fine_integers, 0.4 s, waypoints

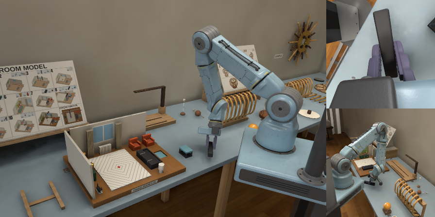R 306 -64 32, -10 46 -88, 98 22 0, 20. Base. Camera 176 1079 702, 30 -87 -40, -93 -35 7
30647,-6422,3241,-17074,-21314,-4255,2049,0,0,0

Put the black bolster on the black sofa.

33904,-3975,8735,-15584,-22395,-3452,0,0,-4,3
